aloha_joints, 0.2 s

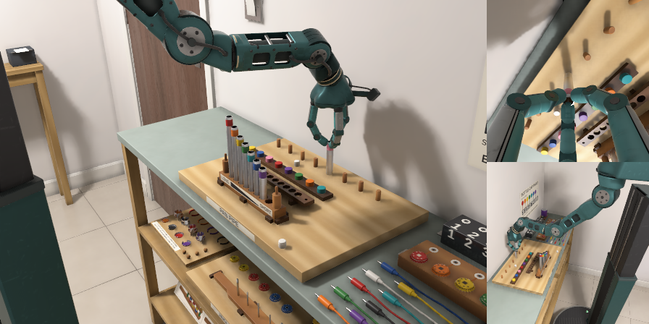R joints 32 34 53 20 -51 149, 554 -267 114, 0 0 -100, -99 15 0, 8, tips 0 -11 151, 11 7 151, -11 6 151. Torso joints 845. Base. Camera -360 -800 573, 67 60 -44, 65 -76 -5
[0.565, 0.589, 0.923, 0.340, -0.886, 2.597, 0.06, 0.000, -0.011, 0.151, 0.011, 0.007, 0.151, -0.011, 0.006, 0.151, 0.845, 0.000, 0.000, 0.000]

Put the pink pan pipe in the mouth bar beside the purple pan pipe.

[0.568, 0.575, 1.034, 0.319, -0.977, 2.633, 0.25, 0.000, 0.020, 0.127, -0.026, -0.015, 0.114, 0.026, -0.015, 0.114, 0.845, 0.000, 0.000, 0.000]
